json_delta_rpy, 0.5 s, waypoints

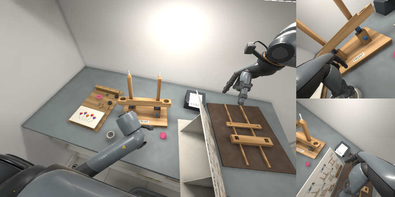R 523 -191 336, -46 8 -88, 89 6 -46, 70, tips 17 -13 122, 29 103 124, 6 44 75, -13 40 67. L 410 200 80, -11 9 -99, -93 -35 7, 37, tips 17 -11 124, 27 -85 125, 6 -44 75, -13 -40 66. Base. Head 17 49. Camera 125 23 685, 63 19 -75, 29 -96 0

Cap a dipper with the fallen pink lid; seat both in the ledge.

{"right": {"position": {"x": -0.2, "y": -0.1, "z": -0.3}, "thumb": {"thumb_x": 0.1, "thumb_y": -0.1, "thumb_z": 0.0}, "index": {"index_x": 0.7, "index_y": 2.2, "index_z": -1.0}, "middle": {"middle_x": 0.0, "middle_y": 0.0, "middle_z": -0.1}, "ring": {"ring_x": -0.2, "ring_y": 0.0, "ring_z": -0.6}}, "left": {"position": {"x": 12.3, "y": -109.9, "z": 5.6}, "rotation": {"roll": 0.1, "pitch": 6.2, "yaw": -32.3}, "grip": 0.38, "thumb": {"thumb_x": 0.0, "thumb_y": -0.2, "thumb_z": -0.1}, "index": {"index_x": 0.1, "index_y": 2.6, "index_z": 0.0}, "middle": {"middle_x": 0.0, "middle_y": -0.2, "middle_z": 0.0}, "ring": {"ring_x": 0.0, "ring_y": 0.0, "ring_z": 1.0}}}
